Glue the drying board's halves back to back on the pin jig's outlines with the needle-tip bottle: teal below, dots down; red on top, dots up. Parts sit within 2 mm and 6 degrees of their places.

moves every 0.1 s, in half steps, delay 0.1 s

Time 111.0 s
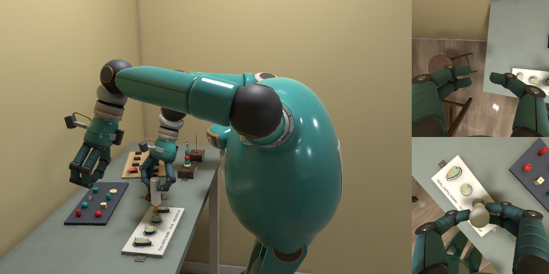C518 R459618500474594480432497573022t500477629i512516631m488517631e474556586 L435584435469594484514522597029t500524629i512478631m488478630e517540409

R497500492
R498500490
R499500488
R499500488
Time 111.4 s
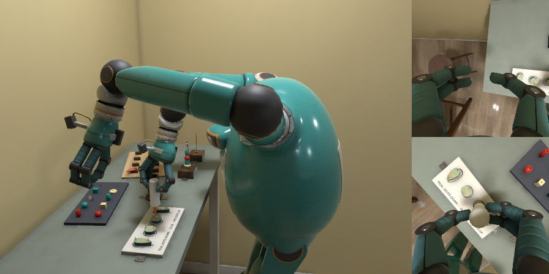C518 R459618498473594480432497573022t500477629i512516631m488517631e474557584 L435584435469594484514522597029t500524629i512478631m488478630e517540409

R498500490
R498498495
R499498497
R501492498
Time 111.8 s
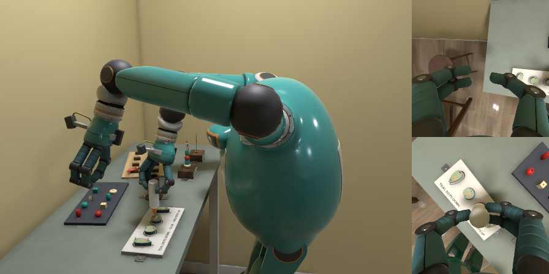C518 R458618496473594480432497573022t500477629i512516631m488517631e475557582 L435584435469594484514522597029t500524629i512478631m488478630e517540409

R500484496
R496482478
R493486461
R493498453
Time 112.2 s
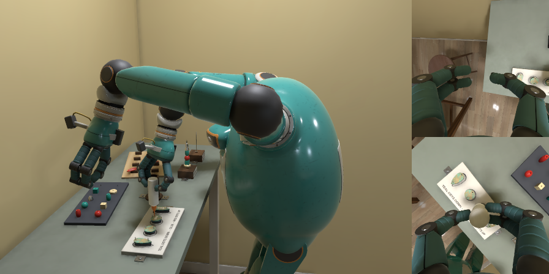C518 R458615493474594480432497573022t500477629i512516631m488517631e476555578 L435584435469594484514522597029t500524629i512478631m488478630e517540409

R492510455
R494516472
R498516490
R499512497
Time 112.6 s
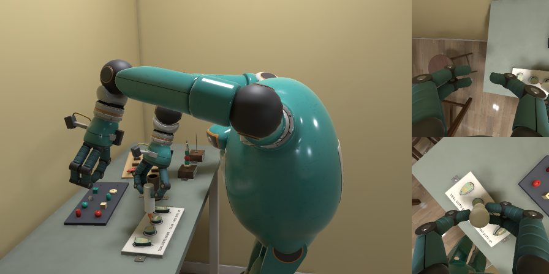C518 R456617486474594480432497573022t500477629i512516631m488517631e478557571 L435584435469594484514522597029t500524629i512478631m488478630e517540409

hold
R498500495
R498500490
R499500488
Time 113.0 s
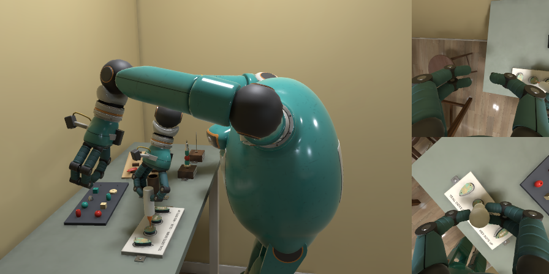C518 R456618485473594480432497573022t500477629i512516631m488517631e478558570 L435584435469594484514522597029t500524629i512478631m488478630e517540409

R498498490
R498498490
R498500490
R499500493
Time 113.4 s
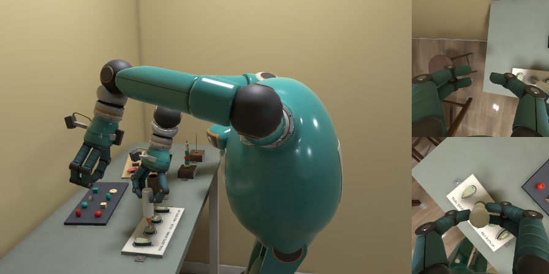C518 R456618483473594480432497573022t500477629i512516631m488517631e479558568 L435584435469594484514522597029t500524629i512478631m488478630e517540409

R500498496
R499490497
R497482494
R490482477
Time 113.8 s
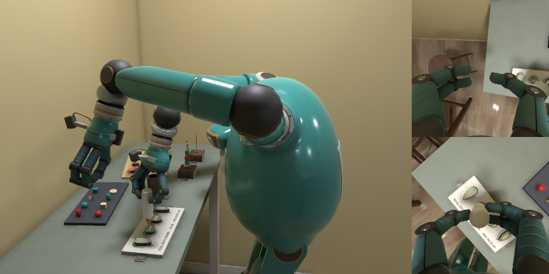C518 R456616481473594480432497573022t500477629i512516631m488517631e480557567 L435584435469594484514522597029t500524629i512478631m488478630e517540409

R485488456
R482498448
R485508451
R489516469
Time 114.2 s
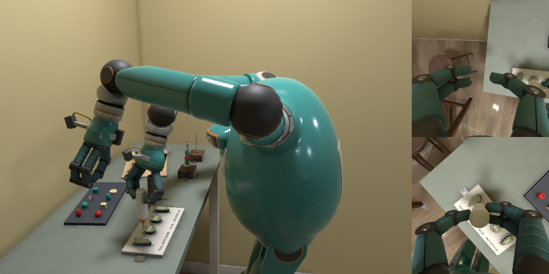C518 R452615472474594480432497573022t500477629i512516631m488517631e486558555 L435584435469594484514522597029t500524629i512478631m488478630e517540409

R495518488
R498514499
R502506501
R507500499
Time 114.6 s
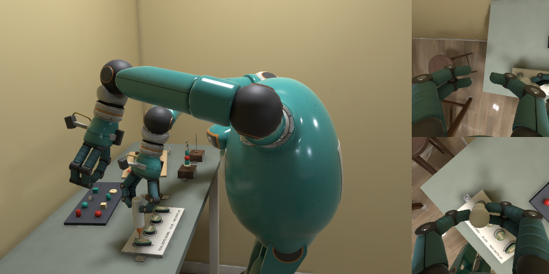C518 R451618470474594480432497573022t500477629i512516631m488517631e488560553 L435584435469594484514522597029t500524629i512478631m488478630e517540409

R510498498
R510498498
R510500498
R510500498
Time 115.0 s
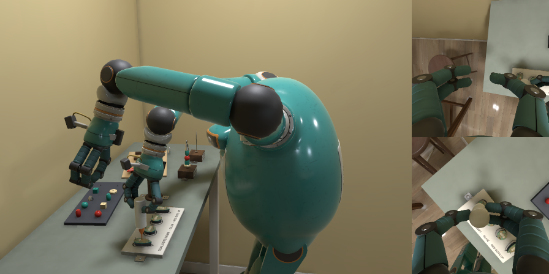C518 R453618469473594479432497573022t500477629i512516631m488517631e487559553 L435584435469594484514522597029t500524629i512478631m488478630e517540409

R510500498
R507500499
R504500500
hold
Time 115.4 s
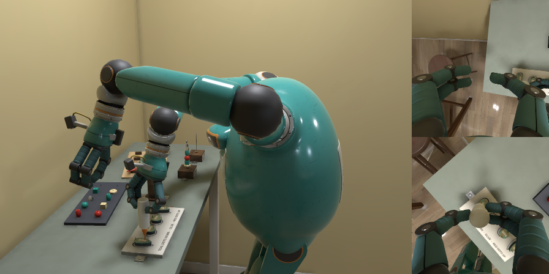C518 R455618469473594480432497573022t500477629i512516631m488517631e487559554 L435584435469594484514522597029t500524629i512478631m488478630e517540409

hold
R500488500
R502476501
R501456512
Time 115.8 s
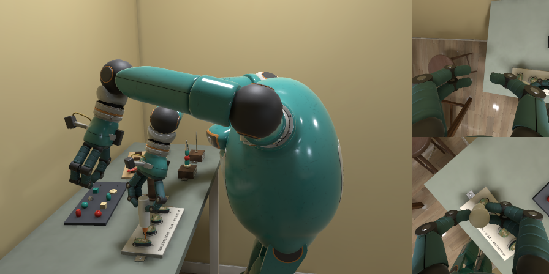C518 R455616469473594479432497573022t500477629i512516631m488517631e487559554 L435584435469594484514522597029t500524629i512478631m488478630e517540409

R499442529
R495442561
R494450594t500502500i500497499m500496498
R493458613501500498500
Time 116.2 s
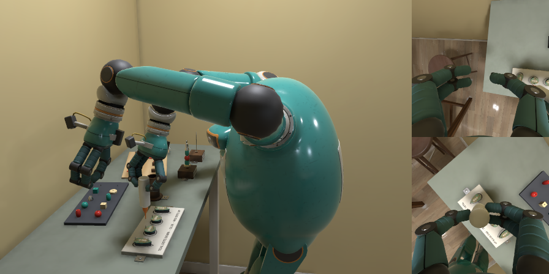C518 R455605478473594479432497573022t500477629i512516631m488517631e483552561 L435584435469594484514522597029t500524629i512478631m488478630e517540409

R494466621
R494472621
R495478622
R495486623
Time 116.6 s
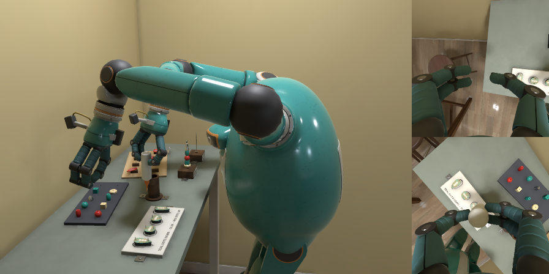C518 R453597507473594479432497573022t500477630i512515631m488516631e475546593 L435584435469594484514522597029t500524629i512478631m488478630e517540409

R494492625
R493496622 L500500500498500499500
R495502614
R495508597
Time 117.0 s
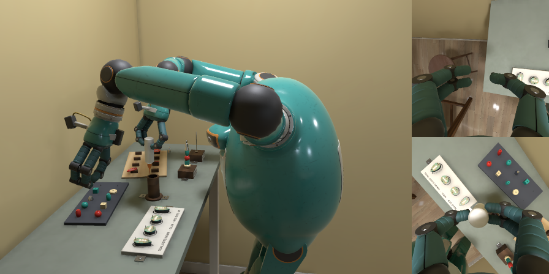C518 R452596534473594479432497573022t500477630i512515631m488516631e477547619 L435584435469594483515522596029t500524629i512478631m488478630e517540409

R497514575
R498518542
R499520515
R498514504
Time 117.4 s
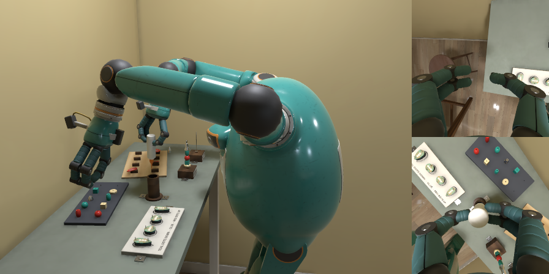C518 R452600544474594480432497573022t500477630i512515631m488516631e479550629 L435584435469594483515522596029t500524629i512478631m488478630e517540409

R500506500
hold
hold
R498508499498500499500
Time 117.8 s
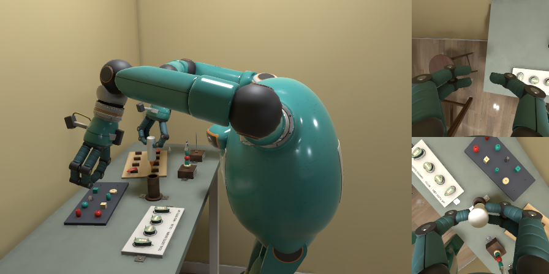C518 R452600545474594480432497573022t500477630i512515631m488516631e479551629 L435584435469594483515522596029t500524629i512478631m488478630e517540409

R498520499
R499538502497500496500t500504498i500499499
R500548500496500495500
R500554500
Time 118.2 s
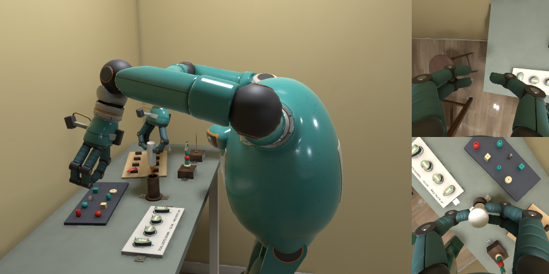C518 R452608544476595478432500573022t500477630i512515630m488516631e479556631 L435584435469594483515522596029t500524629i512478631m488478630e517540409

R500552500
R500544500
R500532500
R500522500
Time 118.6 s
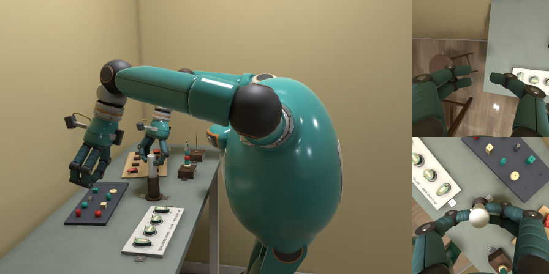C518 R452617544476594477432500573022t500477629i512515630m488517631e478561631 L435584435469594483515522596029t500524629i512478631m488478630e517540409

R500516500
R500510500
hold
hold
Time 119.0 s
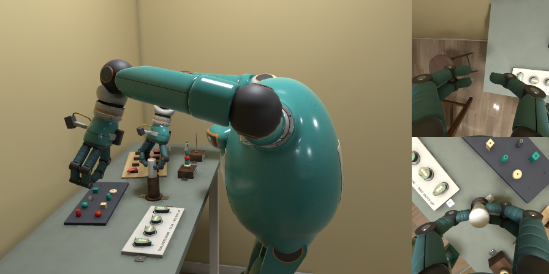C518 R452620545476594477432500573022t500477629i512515630m488517631e478563631 L435584435469594483515522596029t500524629i512478631m488478630e517540409

hold
Rt500501499m500498499
Rt500501500i500499500m500499500
Rt500499500i500502500m500502500
R500500500t500497500i500503500m500503500
Rt500496500i500504500m500505500
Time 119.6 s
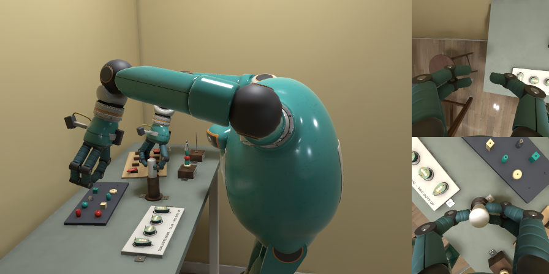C518 R452620545476594477432500573025t500476630i512517631m488518631e478563631 L435584435469594483515522596029t500524629i512478631m488478630e517540409

Rt500493500i500510500m500509500
Rt500493500i500512500m500511500
Rt500496500
hold
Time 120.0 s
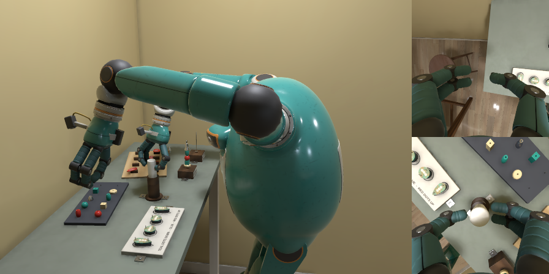C518 R452620545476594477432500573041t500469630i512527631m488527631e478563631 L435584435469594483515522596029t500524629i512478631m488478630e517540409

hold
R500496500 L499500506500502500500
R502490501 L497504514500506500500
R503480504 L495508531500512500500
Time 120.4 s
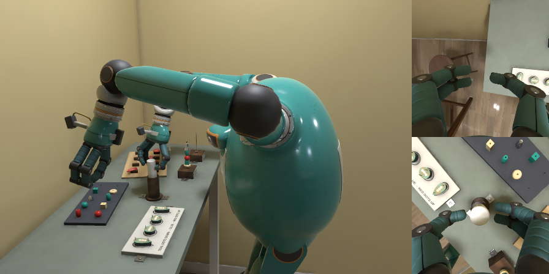C518 R452619545476594477432500573045t500468630i512530631m488530631e478562631 L434584437469594484516522596029t500524629i512478631m488478630e516540409

R504470509 L494514551498518499500
R504460518500506500500 L490518571496528498500
R504456531501512503500 L486524592496536498500
R506458546501518503500 L484528604496540498500
